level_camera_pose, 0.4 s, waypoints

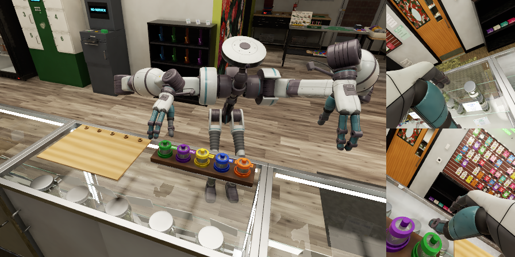R -128 541 811, -15 91 -39, -29 -42 -86, 51, tips 69 53 146, 36 129 152, 10 120 159. L 467 414 634, 0 100 0, -1 0 100, 119, tips 21 14 152, 30 -130 154, 6 -130 154. Base. Camera 678, 1 54 84, 100 -2 0
R468635453485591461471458414051t500500500i500500500m500500500 L617603409500600500499500600119t500500500i500500500m500500500 B500500500

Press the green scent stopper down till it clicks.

R468635453485591461471459414032t508572446i500544472m497561475 L617603408500600500499500600119
